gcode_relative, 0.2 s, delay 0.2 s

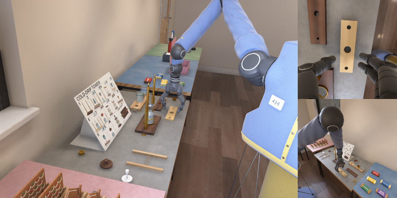R 202 -686 57, 0 0 -100, -74 67 0, 67, tips 0 -45 176, 15 44 178, -15 44 178. Base. Camera 1035 493 744, -45 -80 -40, -88 47 6

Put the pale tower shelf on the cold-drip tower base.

G91 G1 X0.2 Y-0.5 Z-2.7 A0.0 B0.0 C0.0 S67.2
